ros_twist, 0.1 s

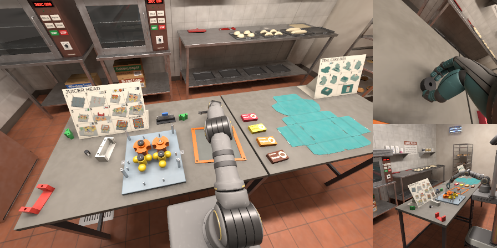R 678 -153 21, 0 0 -100, 94 -34 0, 34, tips 12 16 104, 18 63 105, 4 62 105. Base. Head -12 47. Camera 18 143 713, 67 -14 -73, -20 -98 0

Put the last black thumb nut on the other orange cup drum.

twist: {linear: {x: 0.000, y: 0.000, z: 0.000}, angular: {x: 0.00, y: 0.00, z: 0.00}}
gripper: {position: 0.026}
thumb: {thumb_x: 0.000, thumb_y: 0.000, thumb_z: 0.000}
index: {index_x: 0.000, index_y: -0.011, index_z: 0.000}
middle: {middle_x: 0.000, middle_y: -0.010, middle_z: 0.000}
cmd_vel: {linear: {x: 0.000, y: 0.000}, angular: {z: 0.00}}
head: {pan: 0.00, tilt: 0.00}
